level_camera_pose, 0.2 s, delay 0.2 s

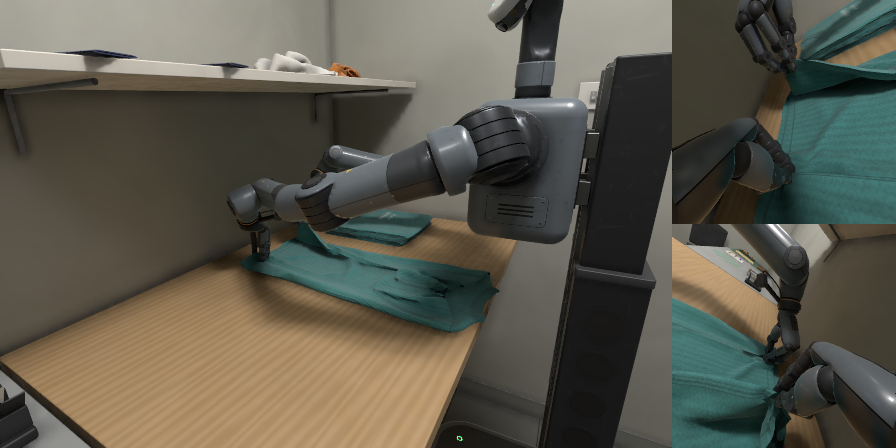R -124 351 1152, -16 98 -10, -82 -19 -54, 0, tips 14 40 124, 24 51 125, 6 52 125, -13 48 121. L -231 427 1042, 1 100 -1, 1 -1 -100, 0, tips 14 -41 124, 24 -48 124, 6 -54 126, -13 -48 121. Base. Camera 1251, -1 31 95, 100 3 0
R469588538484598490418481446000t500500500i500500500m500500500r500500500 L442607510501600499501499400000t500500500i500500500m500500500r500500500 B500500500

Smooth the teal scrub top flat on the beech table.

Rt509541476i498474487m500487493 L442607511501600503504503400001t506479490i499507496m500504496r499491501
